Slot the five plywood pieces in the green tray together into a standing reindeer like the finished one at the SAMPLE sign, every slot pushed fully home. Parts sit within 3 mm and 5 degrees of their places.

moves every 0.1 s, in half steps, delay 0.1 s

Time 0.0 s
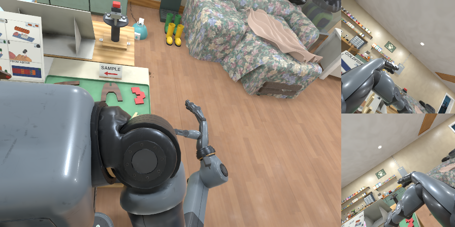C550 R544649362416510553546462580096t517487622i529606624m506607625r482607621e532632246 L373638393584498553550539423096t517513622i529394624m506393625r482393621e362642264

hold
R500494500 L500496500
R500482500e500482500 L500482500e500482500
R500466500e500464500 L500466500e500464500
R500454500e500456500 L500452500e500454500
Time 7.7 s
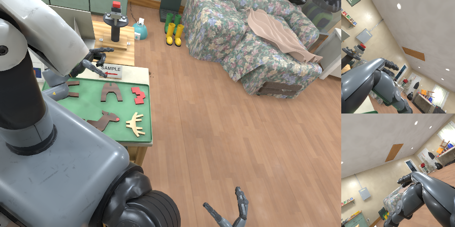C550 R585674302466510594586462535096t517487622i529606623m506607625r482607621e505657218 L470663431599498490492539408071t517513622i529395624m506456576r487460569e381667337

Rm500497500
Rm500480498r501487501
Rm500453484r503461495
Ri500499500m500445461r505440469
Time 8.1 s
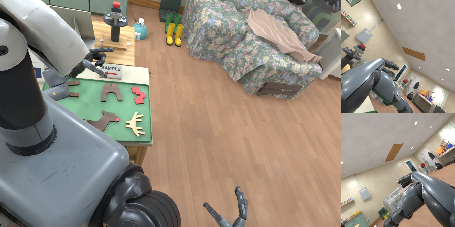C550 R585674302466510594586462535095t517487622i529606623m506592623r483597622e505657218 L470663431599498490492539408070t517513622i529395624m506456575r487460567e381667337

Rm500462456r503451452
Rm500486469r501477455
hold
hold
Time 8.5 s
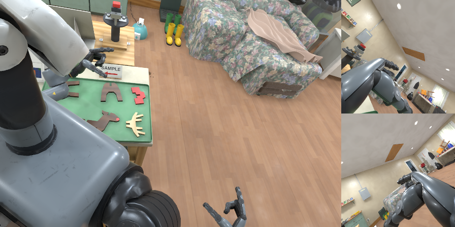C550 R585674302466510594586462535071t517487622i529605624m506544577r487540572e505657218 L470663431599498490492539408070t517513622i529395624m506456575r487460567e381667337

Rr500500497
L504500499502502501500
L519496493511506503500
L541492484523514508500
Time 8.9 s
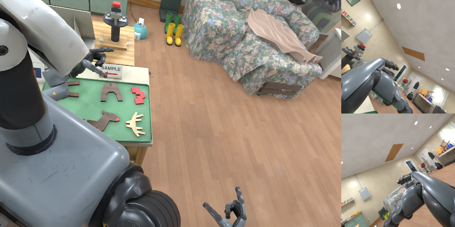C550 R585674302466510594586462535071t517487622i529605624m506544575r487540567e505657218 L471663431599499489491541409070t517513622i529395624m506456575r487460567e381667338

L565490471539522512500
L582490460554528516500
L590494450567536516500
L590500443578544517500
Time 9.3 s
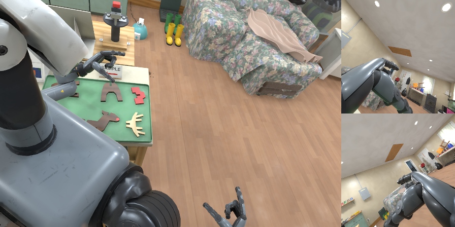C550 R585674302466510594586462535071t517487622i529605624m506544575r487540566e505657218 L485661423596514474471566431070t517513622i529395624m506456575r487460567e386666350

L583506439587548515500e532468597
L566514440591552514500e534458598
L545524448593556511500e537450595
L525528462590560508500e538444591
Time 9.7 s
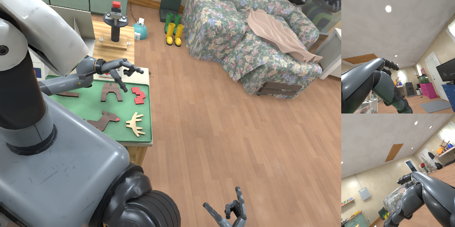C550 R585674302466510594586462535071t517487622i529605624m506544575r487540566e505657218 L501664409580545461450587498070t517513622i529395624m506456575r487460567e394658370

L505528480581560506500e538440583
L489524497573556506500e535438571
L476518511562550505500e528438561
L472512518549544505500e524444549
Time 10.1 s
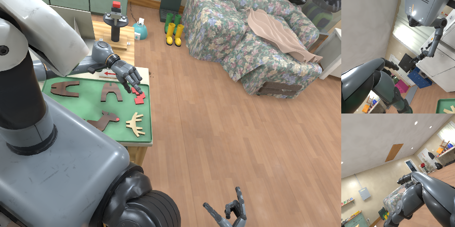C550 R586674302466510594586462535071t517487622i529605624m506544575r487540566e505657218 L501671406562570465462566565070t517513622i529395624m506456575r487460567e401646385

L472506520537536506500
L478500519526526505500
L487500512514516504500
L493500504505508503500
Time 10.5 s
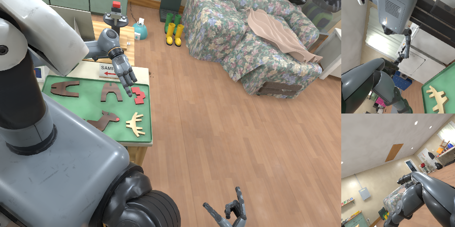C550 R585674302466510594586462535071t517487622i529605624m506544575r487540566e505657218 L495673410553580471479546586070t517513622i529395624m506456575r487460567e405638391

L498500501
hold
hold
R485506513498494492500t500502501i499494502 L493508506504508501500t500498501i499506502
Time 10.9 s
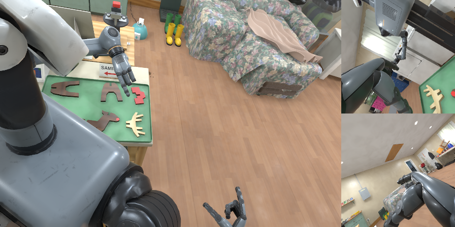C550 R585674302466510594586462535071t517487622i529605624m506544575r487540566e505657218 L495673411551580470480545587070t517513622i529395624m506456575r487460567e405638391

R468510528496486485500t500507502i499487502 L487516512509518502500t500493502i499513502
R458514541494480479500t500511502i499485499 L482522516511526503500t500489502i499515499
R452516549493476475500t500510501i499489496 L478526519514532504500t500490501i499511496
R443520556492472471500t500511498i499491490 L473532522516538506500t500490498i499509490
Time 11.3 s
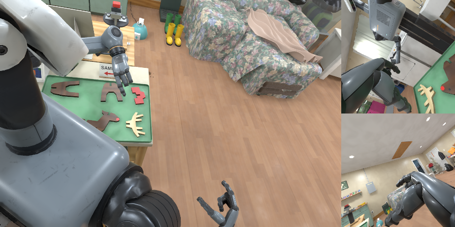C550 R576677310456520588573452548052t517498624i527588623m506544575r487540566e508658219 L491677414545584469496537593051t517502624i527412623m506456575r487460567e411635394

R436522562491472469500t500510493i500496493e526512509 L468534526519540507500t500490493i499511486
R433522565491472469500t500511487i500496493e525512514 L466536526519540507500t500489487i499511489
R430520568491470469500t500504493i500497496e530510512 L466536526519540507500t500488486i500503494
R428520568491472469500t500503494i500498497e532508512 L466534526519540507500t500491492i500498500
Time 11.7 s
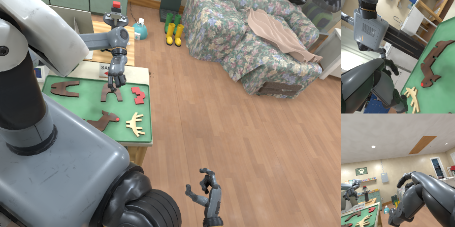C550 R562683324445537575549441565035t517511614i527581614m506544575r487540566e514660221 L483685420532590469524524594030t517487612i527424609m506456575r487460567e420631397

R427520566491472469500t500502501i500497499m500500499e533510514 L466534526519540507500t500496500i500505499m500500499r500500499
R425520567492474471500t500501498i500500499 L468534526519542507500t500501499i500503500m500499500
R425518567492474473500i500501500 L468536526521542507500t500500499i500501499m500499500
R425518567492476473500t500500498 L467536524521544507500t501492496i500505498m500500498r500500498
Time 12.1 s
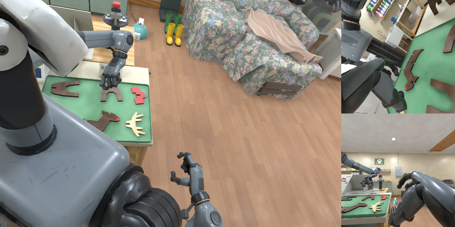C550 R545688339441553560521438576034t517512612i527580612m506544574r487540566e521662225 L475693426519595474551513585026t517484609i526426609m506456575r487460566e426627398

R425518565492476473500m500500501 L469536523521544507500t500498499i500499500m500501500r500500501
R423516566492476473500e541516536 L472534520521542507500t500500499r500500501
R423516566492478473500 L476534517521542507500i500497501
R421516566493478475500 L480532516518542505500
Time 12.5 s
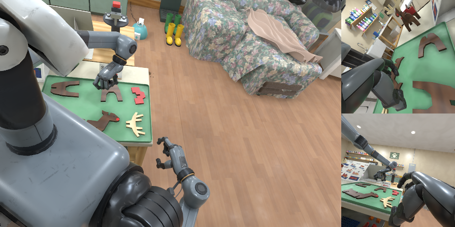C550 R529692353443568546495441581034t517512611i527581613m506544575r487540566e531666232 L468701430508598484576504565023t517481607i526426609m506457574r487460567e427625398

R421516564493476475500 L483528513518540505500
R422518564493476475500 L488524508518536505500
R423518566493478475500e548514582 L493522504516532504500
R421516564492478473500e543512592 L498518501511526503500
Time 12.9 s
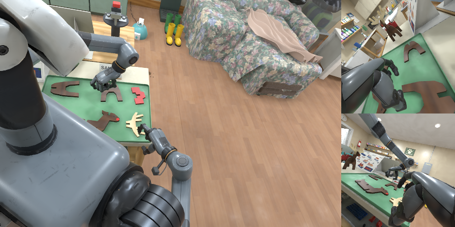C550 R512697367450580532470449580034t517512611i527581613m506544575r487540566e543668247 L466707433502600496591500542024t517482607i526426609m506457575r487460567e425624399

R419516565492476473500e538510604 L498512501509520504500
R419516565492476473500e528506613 L500506500507512502500
R418516563492476471500e515502620
R418518563491474469500 L500500500
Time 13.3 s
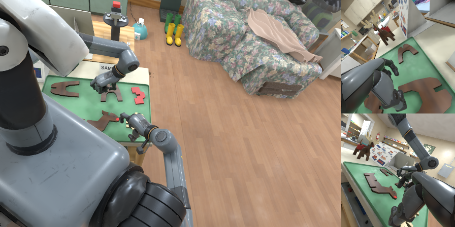C550 R495701380463591519446462575034t517512611i527581613m506544575r487540566e549670271 L465709433500600500594500533024t517482607i526426609m506457575r487460567e424623399

R417518561491472469500
R422518555491470467500
R431516549491472467500
R446514538492474471500
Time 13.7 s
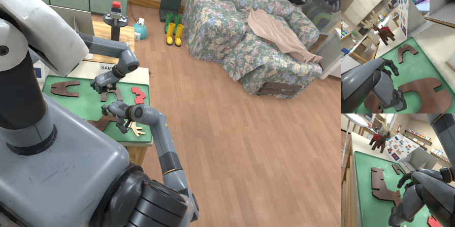C550 R479706392483598506424483563034t517512611i527581613m506544575r487540566e546666299 L465709433500600500594500533024t517482607i526426609m506457575r487460567e424623399

R460512528495476474500
R475510515496482480500
R486508508496486485500
R495504504497492490500
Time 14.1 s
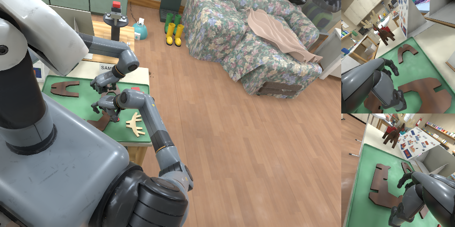C550 R473709396499600500414499551034t517512611i527581613m506544575r487540566e541660313 L465709433500600500594500533024t517482607i526426609m506457575r487460567e424623399

hold
hold
R499500498
hold
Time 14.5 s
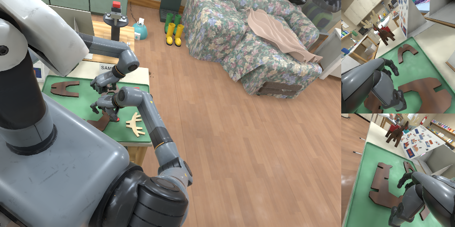C550 R473709397500600500413500550034t517512611i527581613m506544575r487540566e541660314 L465709433500600500594500533024t517482607i526426609m506457575r487460567e424623399

hold
hold
R499516502 L499518502
R497534505 L499538504498500501500
R497542505 L499546504
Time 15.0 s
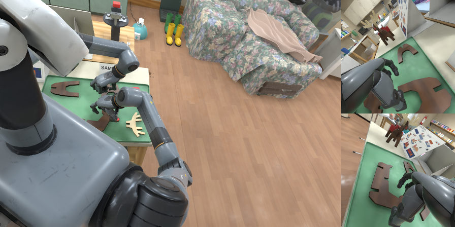C550 R472711397500600500413500550034t517512611i527581613m506544575r487540566e539660314 L465712433500600500594500533024t517482607i526426609m506457575r487460567e426625398

R497538503501500502500 L499544502499502498500
R498532501 L500536500
R500524500 L499526498500500500500
R500518500 L499518498
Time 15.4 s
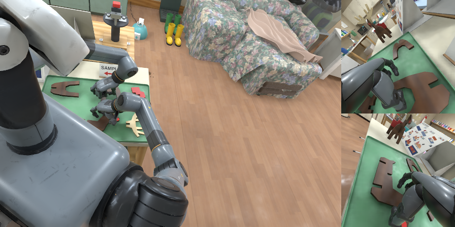C550 R472719397500600500413500550034t517512611i527581613m506544575r487540566e537662313 L465720434501600499595500532024t517482607i526426609m506457575r487460567e430630397

R500514500 L500516500
R500512500 L500512500
R502512499 L500510500
hold
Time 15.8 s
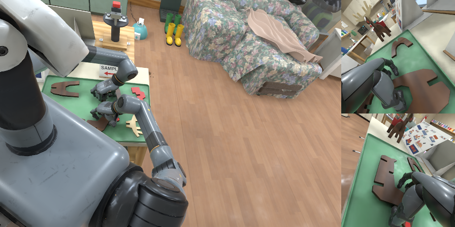C550 R472721397499600500413499550034t517512611i527580612m506544575r487540566e536662313 L465722434500600500594500533024t517482607i527426608m506457575r487460567e431631396

hold
R500512500t500503497i500497497 Lt500498501i500502501
Rt500505497i500495497 Lt500496501i500504501
Ri500494498
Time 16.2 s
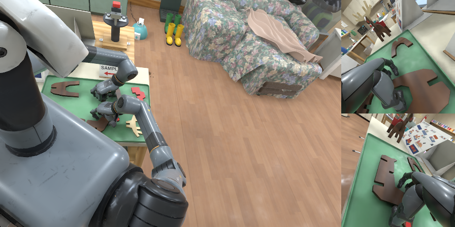C550 R472722397499600500413499550030t517515608i527578609m506544575r487540566e536662313 L465722434500600500594500533024t517481607i527426608m506457575r487460567e431631396

Rt500504499i500495499 Lt500495500i500505500
Rt500501500i500495500
Ri499495500 Li500505500
Rt500503500i500498500m500500499 Lt500502501
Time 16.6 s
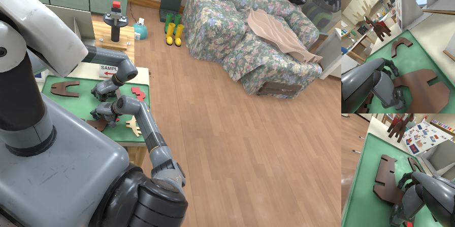C550 R471722397499600500413499550026t517517608i526574609m506544575r487540566e536662313 L465723434500600500594500533019t517479607i526429608m506457575r487460567e431631396

Rt501510498i500492497m500500497r500500498 Li500504501
Rt501516496i499487495r500500497 Li500504501
Rt502517496i499485494m500500497r500500497 Li500504501
Rt502517496i499484494m500500497r500500497 Li500504500
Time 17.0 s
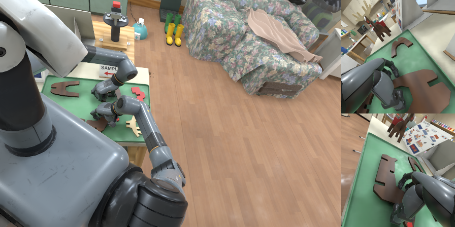C550 R472722397499600500413499550023t517519607i526573608m506544572r487540564e536662313 L465722434500600500594500533020t517481607i526432609m506457575r487460567e431631396

Rm500500497r500500497 Li499505500
Rm500500497r500500497
Rm500500497r500500497 Li500504500
Li500504500
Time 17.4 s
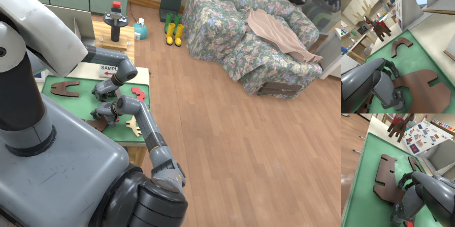C550 R472722397500600500413500550023t517519607i526573608m506544568r487540560e536662313 L465723434500600500594500533018t517481607i526435608m506457575r487460567e431631396

Rm500500497r500501498 Li500504500
Li500504501
Rm500500497r500501498 Li500504501
Li500505500
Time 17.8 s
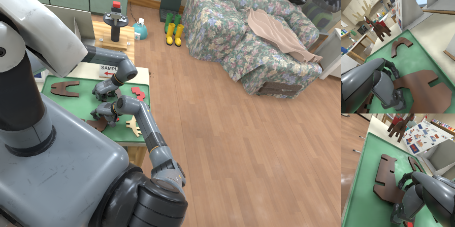C550 R472722397500600500413500550023t517520607i526573608m506544565r487541558e536662313 L465722434500600500594500533017t517481607i525438609m506457575r487460567e431631396

L502510501
Rm500501499r500502499 Li500505500
Lt500497500i500502499
Lt501490498i500508496m500500498r500500497
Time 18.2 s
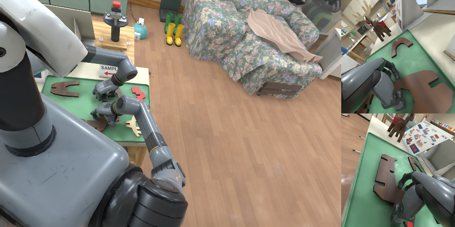C550 R472722397500600500413500550023t517520607i526573608m506545563r486543556e536662313 L465722434500600500594500533015t517480607i525441609m506457575r487460567e431631396

Lt501484496i499513492m500500497
Lt501485496i499514492m500500497r500500497
Lt501485495i499517490m500500497r500500497
Lm500500497r500500497
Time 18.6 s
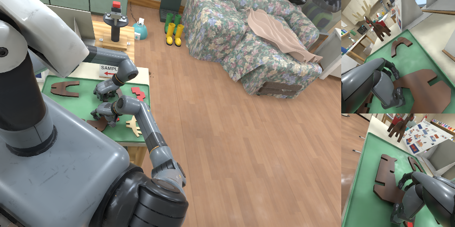C550 R472722397500600500413500550023t517520607i526573608m506545563r486543556e536662313 L466722434501600500595499533010t518475608i525440609m506457571r487460563e431631396

Li499518490m500500497r500500497
hold
Rm500498502r500498504 Lm500500497r500499497
hold
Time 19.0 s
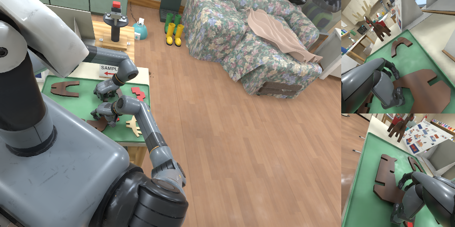C550 R472722397500600500413500550023t517520607i526573608m506545564r486543557e536662313 L466722434501600500595499533010t518474608i525440609m506457568r487459559e431631396

Rm500498502r500498503 Lm500500497r500499498
Rm500498502r500498502
Rm500498502r500498502 Lm500499498r500499499
Rm500498502r500498502
Rm500498502r500498502
hold
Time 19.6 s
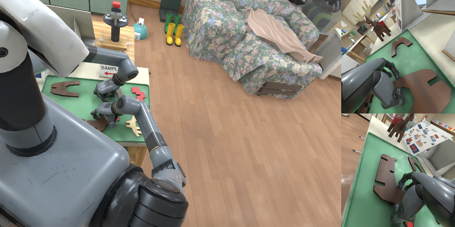C550 R472722397500600500413500550021t517520607i526573608m506540568r487538563e536662313 L466722434501600500595500533010t518474608i525440609m506456564r486458557e431631396

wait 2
Lm500502502r500502503
hold
Lm500502502r500502503
Lm500502502r500502503
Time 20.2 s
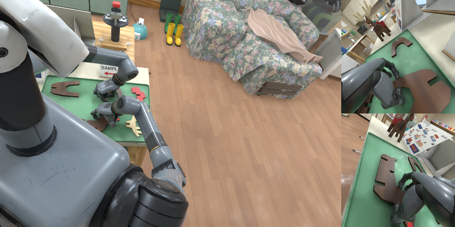C550 R472722397500600500413500550020t517520607i526573608m506540568r487538563e536662313 L466722434501600500595499533009t518474608i525440609m506458566r487460560e431631396

Lm500502502r500502502
Lm500502502r500502502
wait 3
R501500502 L494508500
R501496502 L494504500
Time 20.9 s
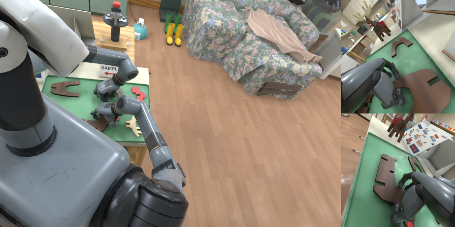C550 R472722397500600500413500550020t516520607i526573608m506540568r487538563e536662313 L466722434501600500595500533008t518474608i525440610m506460568r487462563e431631396

R501490502 L494500500
R501486502 L496494499
R500482500 L496484499
R498474499 L500474500
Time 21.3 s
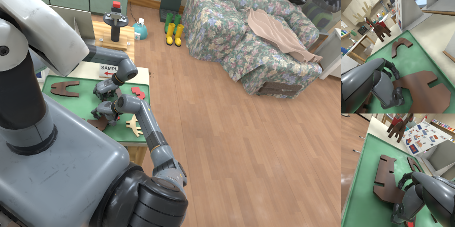C550 R472720398500600500413500550020t516520608i526573608m506540568r487538563e537662313 L465721434500600499595500533007t517474608i525439610m506460568r487462563e429630397

R498464499 L502464499
R500456500 L500458500
R502456499 L500454500
R500460500 L500458500
